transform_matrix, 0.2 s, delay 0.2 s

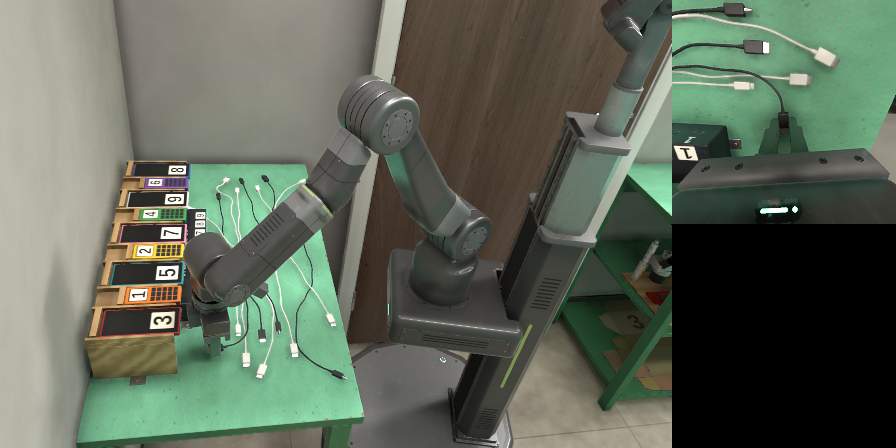R 529 293 31, 0 0 -100, -38 93 0, 13. Camera 335 989 895, -1 -79 -61, -99 -7 11
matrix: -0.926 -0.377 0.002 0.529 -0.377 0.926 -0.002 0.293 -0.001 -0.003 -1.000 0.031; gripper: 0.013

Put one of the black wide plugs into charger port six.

matrix: -0.942 -0.336 -0.005 0.532 -0.336 0.942 -0.002 0.251 0.006 0.000 -1.000 0.093; gripper: 0.000
